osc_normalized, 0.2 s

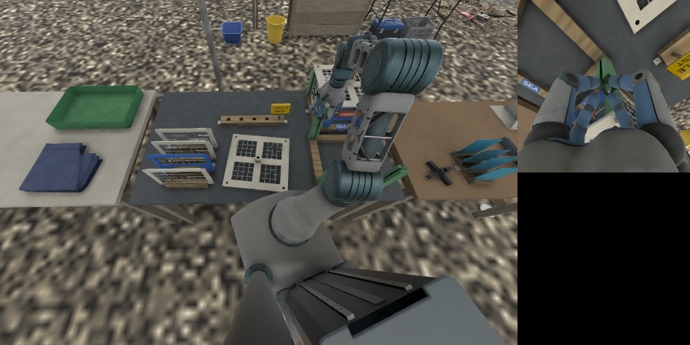R 451 -341 937, 1 -2 -100, 94 -33 2, 25, tips 0 -22 158, 25 0 157, 0 22 157, -22 0 158. Base. Camera -2 142 1534, 41 -15 -90, -34 -94 0

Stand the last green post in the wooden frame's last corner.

[-0.001, -0.001, 0.047, 0.000, 0.000, 0.000, 0.69, 0.000, 0.000, 0.000, -0.006, 0.000, 0.002, 0.000, 0.000, 0.000, 0.000, 0.000, 0.000, 0.000, 0.000, 0.000]
